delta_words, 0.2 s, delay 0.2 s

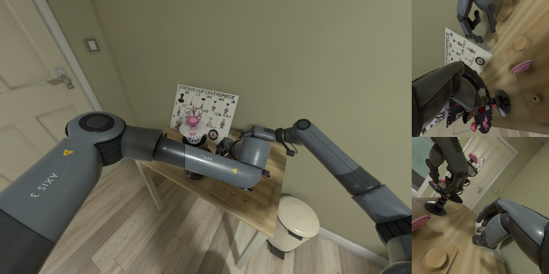R 192 435 497, -52 82 23, -75 -57 34, 31, tips 17 23 123, 26 70 124, 6 70 125, -13 40 66. L 54 419 386, -55 82 15, -21 4 -98, 20, tips 17 -27 123, 25 -63 125, 6 -64 124, -14 -42 56. Base. Head -6 39. Camera 1301, 0 62 78, 100 0 0

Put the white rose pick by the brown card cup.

R right 0 open 1t500500500i500500500m500500500r500500500 L left 17 up 24 away 37 ccw 4 close 15t501492498i500506498m500503499r500500500
